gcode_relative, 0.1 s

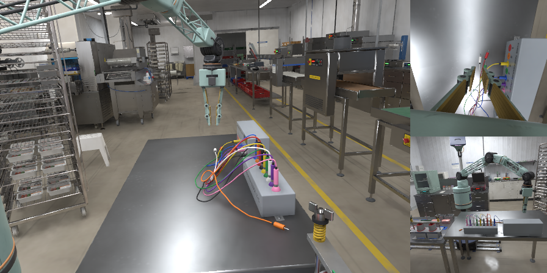R 832 -641 166, -4 4 -100, -12 -99 -3, 23. Base. Camera -520 -578 473, 96 -1 -27, -3 -100 -6

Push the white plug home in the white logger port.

G91 G1 X-0.1 Y0.0 Z-21.6 A-0.6 B-0.4 C1.3 S22.7
